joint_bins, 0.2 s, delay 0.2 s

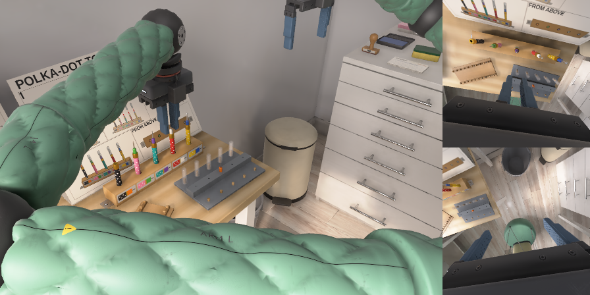R joints 93 34 -62 113 -75 116 -97, 636 -81 308, 0 0 -100, 0 -100 0, 110. L joints 106 54 -96 111 100 -93 63, 720 258 163, 0 0 -100, 9 -100 0, 18. Torso joints 444. Camera 108 635 620, 61 -53 -59, -65 -76 1

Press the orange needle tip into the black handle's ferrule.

128 128 128 128 128 128 128 255 124 121 130 138 127 132 141 41 128
